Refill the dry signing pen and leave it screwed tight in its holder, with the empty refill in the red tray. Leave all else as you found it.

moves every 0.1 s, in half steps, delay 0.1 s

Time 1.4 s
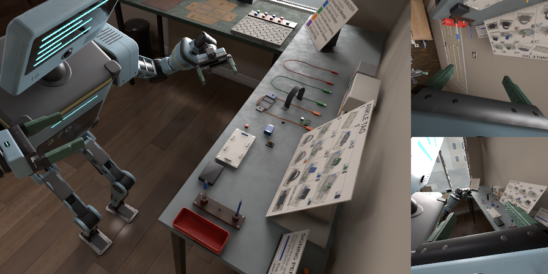C548 R430615354574508567567488427110e372681289 L521650451522507403595475520110e452695524

hold
L499500494504500491500
L497502483511502475496
L496502468519506452500
L494504453528508431497
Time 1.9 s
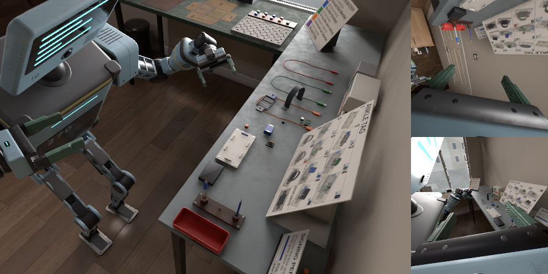C548 R430615354574508567567488427110e372681289 L520651449522510403591462517106e453695523

L493504444533512417500
L493504439536516410496
L492504438535518409500
L493504439535520409497
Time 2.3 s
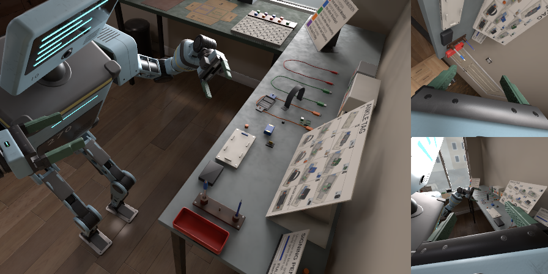C548 R430615354574508567567488427110e372681289 L519652436522520404550414493099e459693521

L493504439536524410500
L493504439536526410497
L492504438536528410500
L490504439537532412496e549458488
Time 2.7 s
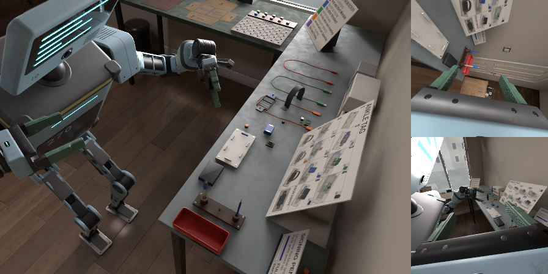C548 R430615354574508567567488427110e372681289 L517653423521531407481408465093e468687520

L491504440537536415500
L492506442537538415497
L492508442538540416500
L492508442539544418496e555474448
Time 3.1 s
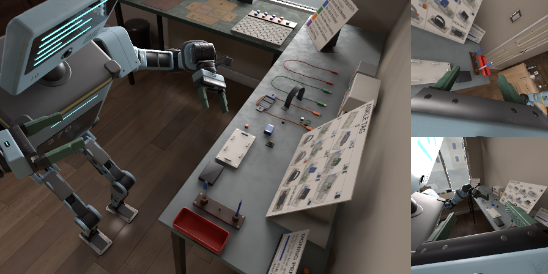C548 R430615354574508567567488427110e372681289 L515654409520543412422453459086e480677517

L494508441541548422500
L491510440541550426497
L491510440541554426500
L491510443541558431496
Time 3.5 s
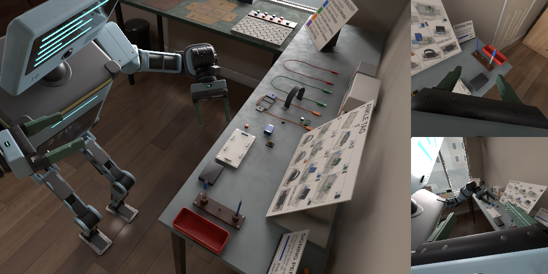C548 R430615354574508567567488427110e372681289 L514656396518557420402515489079e492671503

L492512445543562434500
L492512445542564437497
L492512445542568441500
L492514445543572446496
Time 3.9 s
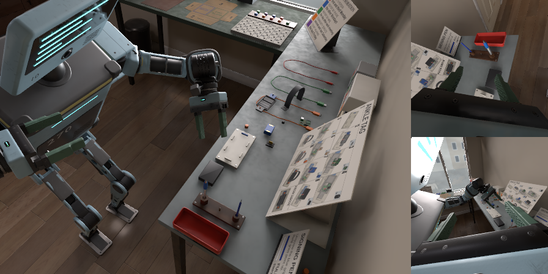C548 R430615354574508567567488427110e372681289 L512658384515573433429554544072e500665485

L491514448543574450500
L491514448543578455496
L491514448544582461500
L492516449543584466497
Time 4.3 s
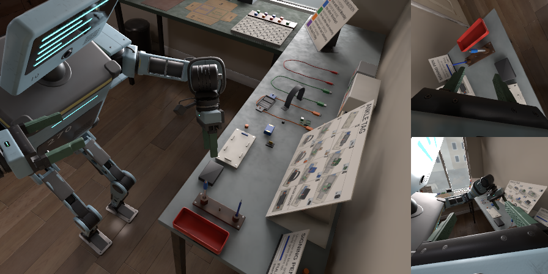C548 R430615354574508567567488427110e372681289 L510662372510588453488548587064e505656466

L490516450542586474500
L490514450542588481496e486438411
L490514450540590486500e479426415
L492512454536586491500e471428417
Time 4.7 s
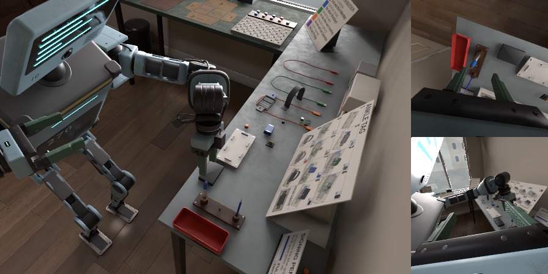C548 R430615354574508567567488427110e372681289 L508665363504597476546519587057e503645446

L493510463530572497500e467448422
L497506474522554502500e470468443
L498504485512532500500e481482467
Le493492488
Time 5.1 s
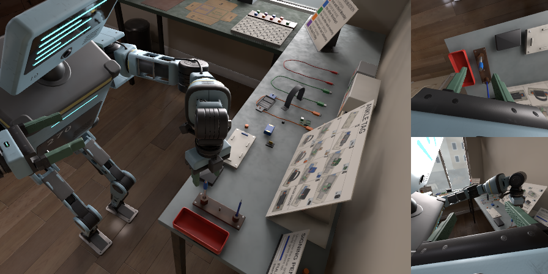C548 R430615354574508567567488427110e372681289 L507667354500600499587501550057e497633429

L500502500500502500500
hold
L500502500500500500489
L501508502
